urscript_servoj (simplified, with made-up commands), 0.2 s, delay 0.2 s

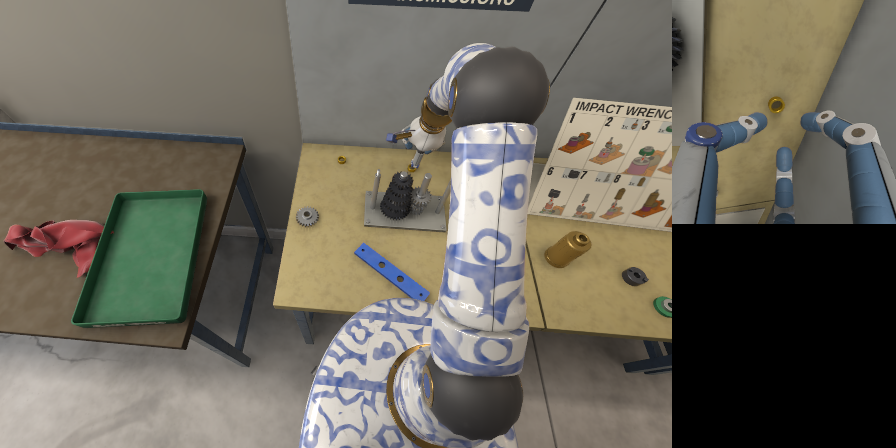R joints -6 45 -8 90 13 29 2, 654 12 779, 29 2 -96, 94 -20 29, 40, tips 0 -28 147, 24 14 147, -24 14 147. Torso joints 445. Base. Camera 7 159 1453, 50 6 -86, 12 -99 0
servoj([-0.1102, 0.7841, -0.1384, 1.5636, 0.2265, 0.5080, 0.0421])
rq_move(184)
set_thumb([0.000, -0.028, 0.147])
set_index([0.024, 0.014, 0.147])
set_middle([-0.024, 0.014, 0.147])
set_torso([0.445])
set_base([0.000, 0.000, 0.0000])

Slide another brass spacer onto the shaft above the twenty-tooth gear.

servoj([-0.1118, 1.0803, -0.1791, 1.0778, 0.1834, 0.9919, 0.1220])
rq_move(183)
set_middle([-0.024, 0.014, 0.146])
set_base([0.000, 0.000, -0.0001])
